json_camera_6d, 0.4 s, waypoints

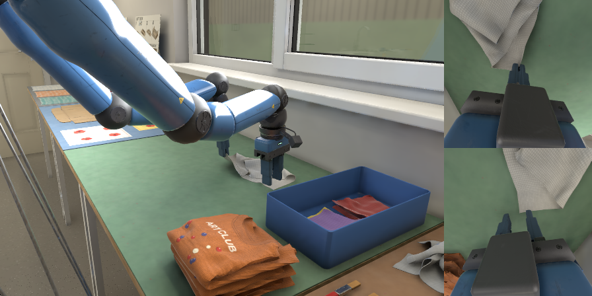R 140 83 985, 4 93 36, 72 -28 63, 34. L 6 13 1157, 10 92 37, -84 28 -47, 2. Base. Camera 1209, 0 -95 -32
{"right": {"position": [0.140, 0.083, 0.985], "rotation": [-0.689, -0.230, 0.687, 0.723, -0.276, 0.633], "gripper": 0.034}, "left": {"position": [0.006, 0.013, 1.157], "rotation": [0.538, 0.265, -0.800, -0.837, 0.279, -0.470], "gripper": 0.002}, "base": [0.000, 0.000, 0.000]}

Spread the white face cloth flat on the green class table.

{"right": {"position": [0.144, 0.089, 0.997], "rotation": [-0.725, -0.219, 0.653, 0.689, -0.261, 0.676], "gripper": 0.034}, "left": {"position": [0.006, 0.013, 1.157], "rotation": [0.543, 0.268, -0.795, -0.834, 0.276, -0.477], "gripper": 0.001}, "base": [0.000, 0.000, 0.000]}
